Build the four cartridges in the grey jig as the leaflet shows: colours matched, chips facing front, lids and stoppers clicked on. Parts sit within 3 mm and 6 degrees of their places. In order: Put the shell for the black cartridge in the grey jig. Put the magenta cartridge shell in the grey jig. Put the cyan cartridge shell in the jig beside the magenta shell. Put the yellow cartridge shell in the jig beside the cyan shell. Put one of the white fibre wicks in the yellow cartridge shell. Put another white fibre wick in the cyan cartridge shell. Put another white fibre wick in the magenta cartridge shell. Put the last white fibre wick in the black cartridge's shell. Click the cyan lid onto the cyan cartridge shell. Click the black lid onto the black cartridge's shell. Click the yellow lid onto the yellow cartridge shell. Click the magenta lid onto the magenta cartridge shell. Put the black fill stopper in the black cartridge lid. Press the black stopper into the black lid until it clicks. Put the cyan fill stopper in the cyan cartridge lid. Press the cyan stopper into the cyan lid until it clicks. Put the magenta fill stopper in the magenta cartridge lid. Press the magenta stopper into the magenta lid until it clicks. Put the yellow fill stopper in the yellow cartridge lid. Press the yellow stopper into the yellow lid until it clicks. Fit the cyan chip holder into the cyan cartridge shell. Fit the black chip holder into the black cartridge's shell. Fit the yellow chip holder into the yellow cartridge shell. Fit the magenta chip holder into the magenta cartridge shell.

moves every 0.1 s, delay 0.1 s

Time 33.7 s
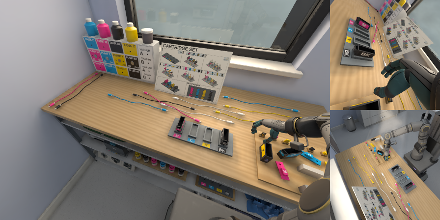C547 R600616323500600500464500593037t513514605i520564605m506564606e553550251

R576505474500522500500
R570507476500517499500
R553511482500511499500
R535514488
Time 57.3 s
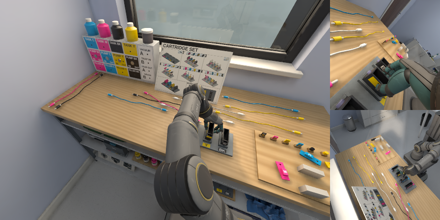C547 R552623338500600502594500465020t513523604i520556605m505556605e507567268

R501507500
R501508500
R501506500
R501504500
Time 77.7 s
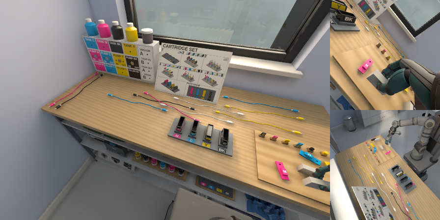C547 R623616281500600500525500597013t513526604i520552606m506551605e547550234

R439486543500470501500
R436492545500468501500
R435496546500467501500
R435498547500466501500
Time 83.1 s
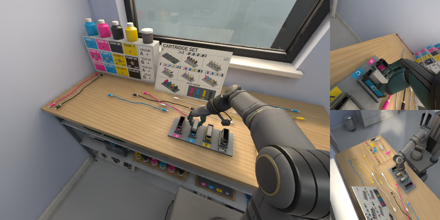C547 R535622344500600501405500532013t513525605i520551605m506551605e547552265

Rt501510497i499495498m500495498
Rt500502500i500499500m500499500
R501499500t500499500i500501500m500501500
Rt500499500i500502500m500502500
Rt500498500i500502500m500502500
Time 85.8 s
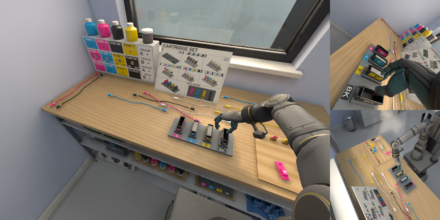C547 R564615330500600501428500569030t513518605i520561605m506561606e550549247

R575500464500540500500
R576500464500540500500
R576500464500539500500
R576500464499539500500
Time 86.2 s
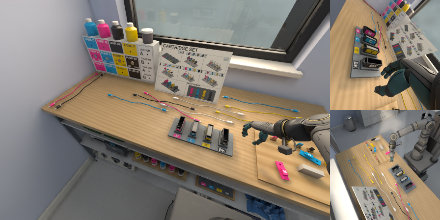C547 R588615319500600501464499593030t513518605i520561605m506561606e549549239

R576501464499539500500
R576502464499540499500
R576504464499540499500
R574508465499537499500
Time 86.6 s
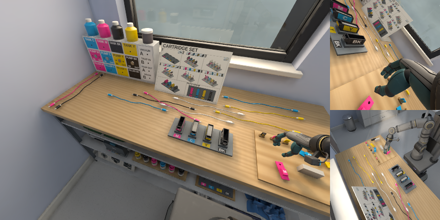C547 R612615307499600500506500600030t513518605i520561605m506561606e550549240

R569513468500531499500
R558518474500523499500
R540522482
R523521490
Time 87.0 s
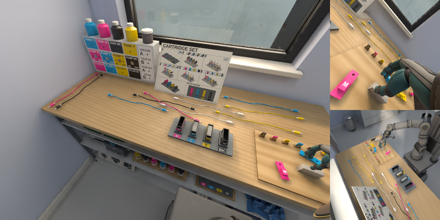C547 R633618296499600500541500591030t513518605i520561605m506561606e555550247

R511515495
R504508499
hold
R500501501500501500500
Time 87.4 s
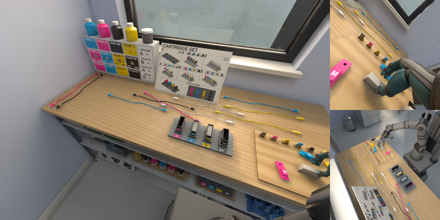C547 R639624293500600500546500589030t513518605i520561605m506561606e558551252

hold
hold
hold
R501503501500501500500
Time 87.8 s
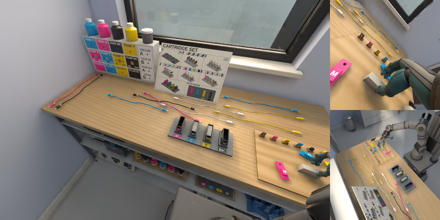C547 R639624293500600500546500589030t513518605i520561605m506561606e558550252

R501506502
R500510502500502500500
R500512501
R500513500
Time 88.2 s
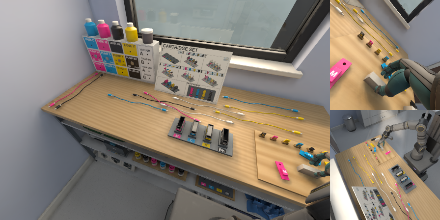C547 R639626294500600500548500588030t513518605i520561605m506561606e558551252

R501512500
R500509500
hold
hold
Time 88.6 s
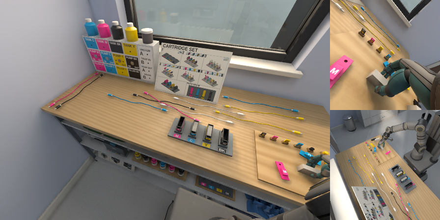C547 R639629294500600500548500588030t513518605i520561605m506561606e559551253

hold
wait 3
Rt500508500i500495500m500494500
hold
Rt500508500i500495500m500494500
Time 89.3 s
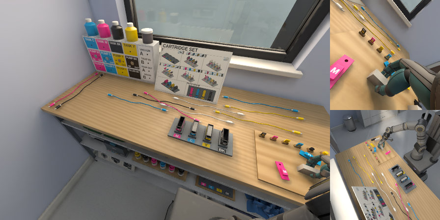C547 R639630294500600500548500588025t513521605i520559605m506559606e559551254

Rt500506500i500495500m500494500
Rt500506500i500495500m500494500
Rt500501499i500494500m500499499
Rt501508497i500497499m499496498
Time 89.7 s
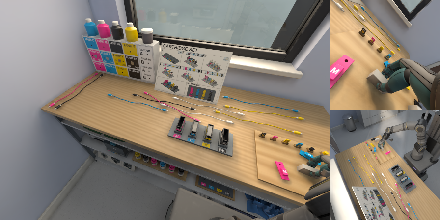C547 R639630294500600500548500588015t513526606i520554606m506554607e559551254

Rt501514495i499496498m499494497
Rt502520493i499494497m499491496
Rt502518494
R501495501i499492497
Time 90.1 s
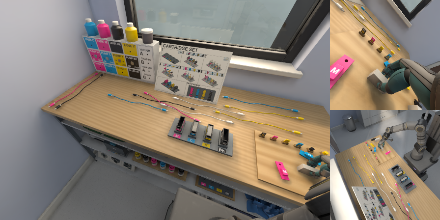C547 R639630294500600500548500588013t513527604i520554605m505553605e559551254

R501486501
R496474503500498500500
R487461506500496500500
R472457513500490500500
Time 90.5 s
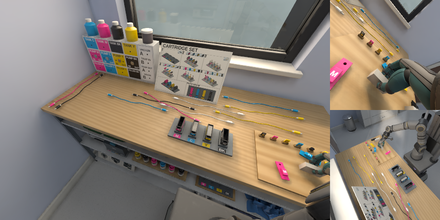C547 R638625294500600500547500588013t513527604i520553605m505553605e558551252

R455460521500482500500
R442470527499476500500
R433480531499471500500
R429488533499469501500
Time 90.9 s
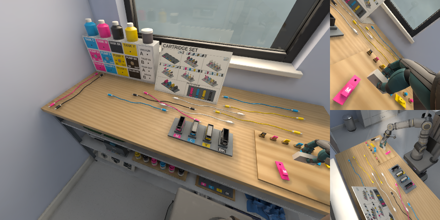C547 R625613301501600500530500595013t513527604i520553605m505553605e552549243

R427494534500468501500
R426497534500467501500
R425499534500467501500
R425500534500467501500
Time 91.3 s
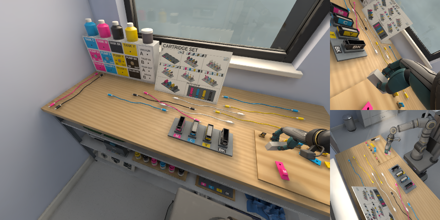C547 R602611312501600500496500600013t513527604i520553605m505553605e548549236

R425500534500467501500
R426500534500467501500
R426500534500467501500
R426500535500467501500
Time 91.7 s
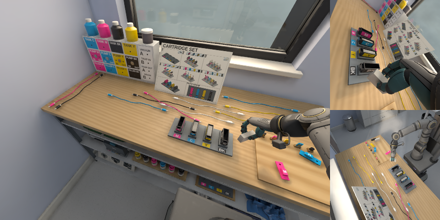C547 R578611323501600499461501592013t513527604i520553605m505553605e548549236

R426500535501467501500
R426501535501467501500
R426501534501468501500
R426501534500468501500
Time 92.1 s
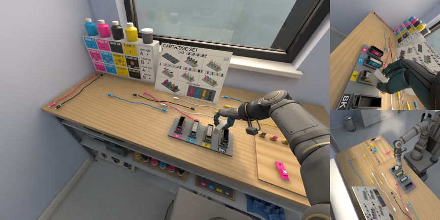C547 R555611334501600500431501572013t513527604i520553605m505553605e549549244

R426502534500468501500
R428504533500472501500
R433506530500478501500t501517494m500492497
R445509525501486501500
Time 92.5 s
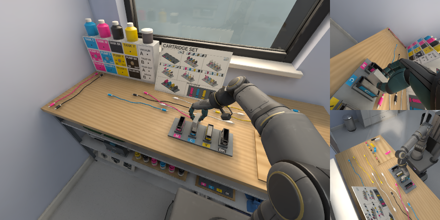C547 R532611345501600499411501545013t513527604i520553605m505553605e547550258

R462512517501492501500
R478512510
R490509505
hold
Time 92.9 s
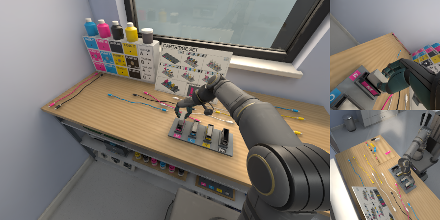C547 R520615350500600500407500537013t513527604i520553605m506553605e545553267

hold
hold
hold
Rt502517494
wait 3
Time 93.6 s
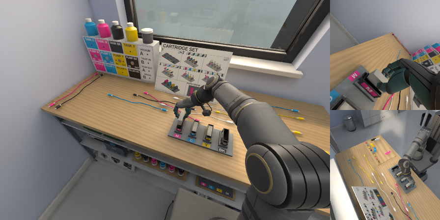C547 R519616351500600500407500536013t513527604i520553605m506553605e545553267

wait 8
R501500499
R502503499501501500500
R502505499
R502506499
R501507499501500500500
